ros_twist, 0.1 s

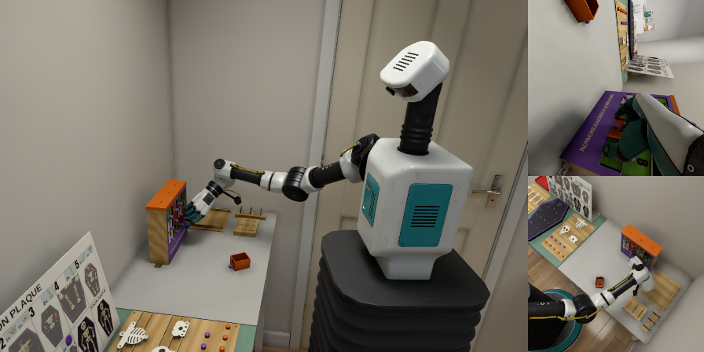R 571 -487 93, 70 -6 -71, 8 100 0, 35, tips 16 12 124, 15 80 125, 6 44 74, -10 40 66, -21 39 60. Base. Camera 390 795 831, -7 -92 -39, -100 5 5

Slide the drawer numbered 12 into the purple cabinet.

twist: {linear: {x: -0.015, y: 0.004, z: -0.001}, angular: {x: 0.00, y: 0.00, z: 0.00}}
gripper: {position: 0.033}
thumb: {thumb_x: -0.010, thumb_y: 0.000, thumb_z: 0.000}
index: {index_x: 0.000, index_y: 0.000, index_z: 0.000}
middle: {middle_x: 0.000, middle_y: 0.000, middle_z: 0.000}
ring: {ring_x: 0.000, ring_y: 0.000, ring_z: 0.000}
little: {little_x: 0.000, little_y: 0.000, little_z: 0.000}
cmd_vel: {linear: {x: 0.000, y: 0.000}, angular: {z: 0.00}}
